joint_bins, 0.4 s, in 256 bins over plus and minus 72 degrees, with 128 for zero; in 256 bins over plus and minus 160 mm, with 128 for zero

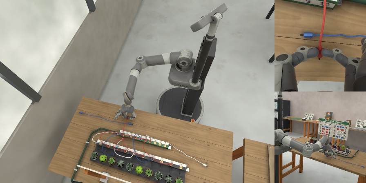R joints -2 105 97 96 98 -94 -61, 448 538 41, 6 34 -94, 99 7 9, 6, tips 0 -16 158, 30 108 169, 0 13 160, -30 111 168. Torso joints 786. Base. Camera 54 1044 1547, 22 -46 -86, -95 -29 -9

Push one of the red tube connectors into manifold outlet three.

123 109 127 149 117 118 181 0 128 130 127 128 126 129 128 125 126 128 124 130 124 128 128 128
